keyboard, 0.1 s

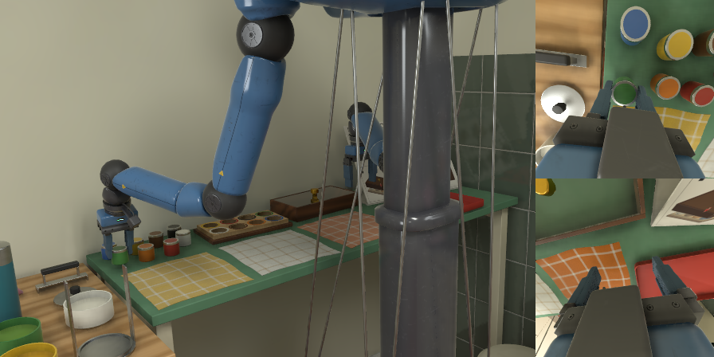R 286 427 1761, 0 100 1, 84 0 55, 94. L -423 486 1367, -14 97 22, 86 0 51, 43. Base. Camera 537, -1 22 97, 100 6 0

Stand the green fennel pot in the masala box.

L> d4 r17 w3 x5
